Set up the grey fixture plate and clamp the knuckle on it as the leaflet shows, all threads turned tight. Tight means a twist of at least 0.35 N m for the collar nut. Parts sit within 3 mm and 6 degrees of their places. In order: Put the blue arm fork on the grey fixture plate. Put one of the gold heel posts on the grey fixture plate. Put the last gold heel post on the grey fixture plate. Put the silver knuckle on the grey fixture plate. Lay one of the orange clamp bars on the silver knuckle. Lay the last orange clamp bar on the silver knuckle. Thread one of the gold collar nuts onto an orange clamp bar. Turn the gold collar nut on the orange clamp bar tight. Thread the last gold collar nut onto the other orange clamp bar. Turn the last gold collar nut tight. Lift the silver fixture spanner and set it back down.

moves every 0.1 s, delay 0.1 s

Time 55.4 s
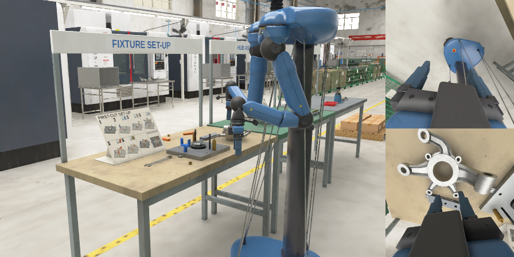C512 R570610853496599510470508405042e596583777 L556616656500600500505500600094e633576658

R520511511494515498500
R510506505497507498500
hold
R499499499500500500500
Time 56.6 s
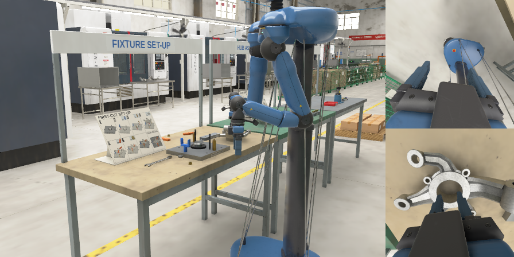C512 R575634855500600500457500410035e596583779 L556616656500600500505500600094e633576658

R500524499
R500518500
R500509500
R500502500
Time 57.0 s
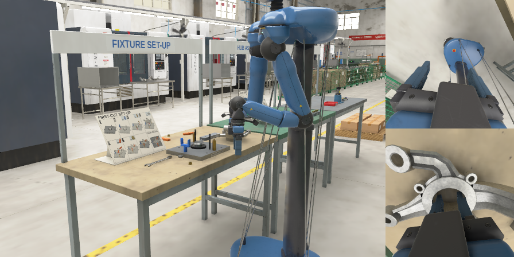C512 R575642855500600500457500410035e596583778 L556616656500600500505500600094e633576658

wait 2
R500500500500500500540
R500500500500500500540
R500499500500500500540
R500499500500500500540
R500500500500500500540
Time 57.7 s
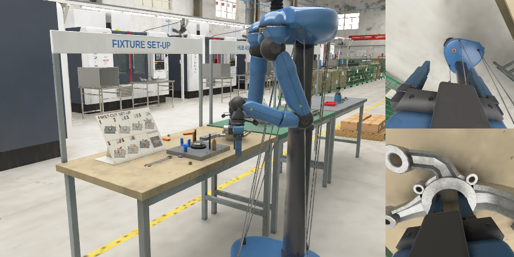C512 R576642855500600500457500410047e596583778 L556616657500600500505500600094e633576658

R500500499500500500540
R500500499500500500540
R500500499500500500540
R500500499500500500540
R500500499500500500540
R500500499500500500540
R500500499500500500540
R500500499500500500540
R500500499500500500540
R500500499500500500540
R500500499500500500540
R500500499500500500540
R500500499500500500540
R500500499500500500540
R500500499500500500540
R500500499500500500540
R500500499500500500540
R500500499500500500540
R500500499500500500540
R500500499500500500540
R500500499500500500540
R500500499500500500540
R500500499500500500540
R500500499500500500540
R500500499500500500540
R500500499500500500540
R500500499500500500540
R500500499500500500540
R500500499500500500540
R500500499500500500540
R500500499500500500540
R500500499500500500540
R500500499500500500540
R500500499500500500540
R500500499500500500540
R500500499500500500540
R500500499500500500540
R500500499500500500540
R500500499500500500540
R500500499500500500540
R500500499500500500540
R500500499500500500540
R500500499500500500540
R500500499500500500540
R500500499500500500540
R499493499500498500540
R498480497500495500540
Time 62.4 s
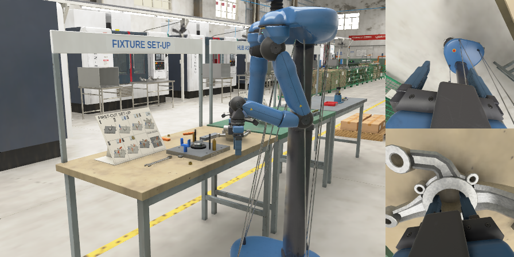C512 R576642855500600500458500409047e596584777 L556616657500600500505500600094e633576658

R494469494501491500540
R488466488501486500540
R485471482501483501540
R484476481501482501540
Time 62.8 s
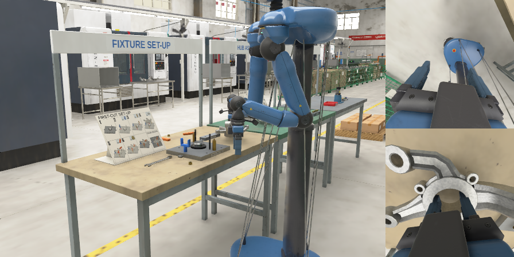C512 R571631850500600502477502403047e597584774 L556616657500600500505500600094e633576658

R485480481501482500540
R485482483500482500540
R486483484500482501540
R486484484500483501540
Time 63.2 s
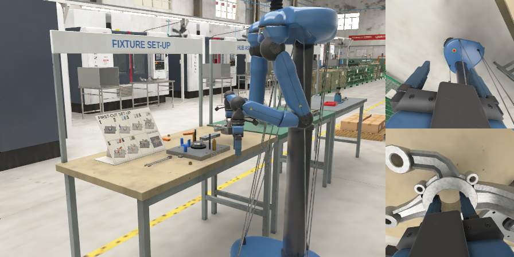C512 R564625842499600503506503400047e598584769 L555616657500600500505500600094e633576658

R487485483500483500540
R487486483500482500540
R487486483500482500540
R488486484500483500540
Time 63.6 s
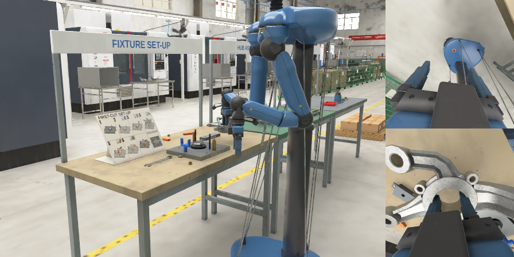C512 R558621835498600504534504406047e599584767 L555616657500600500505500600094e633576658

R488487485500483501540
R488488485500482501540
R488488485501482500540
R489488485501483500540
